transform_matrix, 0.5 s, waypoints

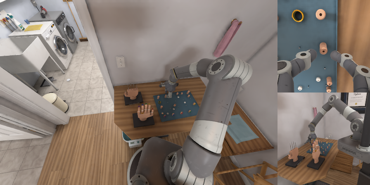R 642 120 72, 4 2 -100, 91 40 4, 29, tips 0 -27 176, 30 122 160, 0 25 178, -30 125 157. Base. Head 20 54. Camera 9 182 879, 55 20 -81, 34 -94 0
matrix: -0.405 0.913 0.036 0.642 0.914 0.405 0.016 0.120 0.000 0.040 -0.999 0.072; gripper: 0.029; thumb: 0.000 -0.027 0.176; index: 0.030 0.122 0.160; middle: 0.000 0.025 0.178; ring: -0.030 0.125 0.157
base: 0.000 0.000 0.000
head: 0.350 0.942

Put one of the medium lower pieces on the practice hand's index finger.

matrix: -0.406 0.913 0.039 0.641 0.914 0.406 0.015 0.120 -0.002 0.042 -0.999 0.053; gripper: 0.024; thumb: 0.000 -0.024 0.175; index: 0.030 0.124 0.157; middle: 0.000 0.021 0.177; ring: -0.030 0.124 0.158
base: 0.000 0.000 -0.001
